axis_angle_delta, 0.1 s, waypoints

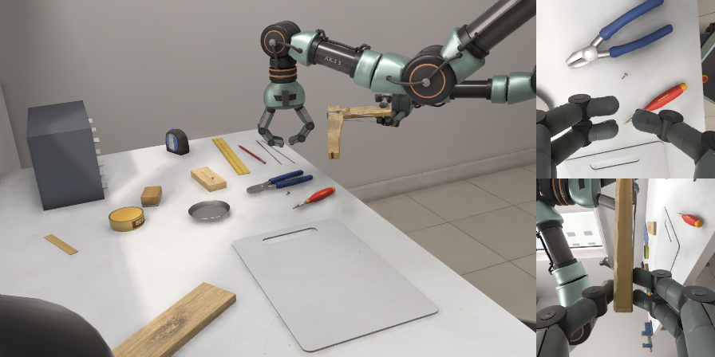R 440 8 918, 21 98 1, -1 1 -100, 9, tips 0 -14 145, 12 12 146, -12 11 146. L 613 209 883, 0 0 -100, -89 -46 0, 10, tips 0 14 129, 12 -14 131, -12 -13 131. Camera 149 1296 1302, 39 -83 -39, -91 -41 -6

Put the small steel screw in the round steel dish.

right position: 0.0 0.0 0.0; rotation: 0.80 -0.60 -0.01 0.2; gripper: 0.0; thumb: 0.0 2.5 -1.4; index: 0.0 -1.9 -0.9; middle: 0.0 -1.8 -0.8
left position: 0.0 0.1 0.0; rotation: -0.31 -0.41 0.86 0.4; gripper: 1.0; thumb: 0.0 0.0 0.0; index: 0.0 0.0 0.0; middle: 0.0 0.0 0.0
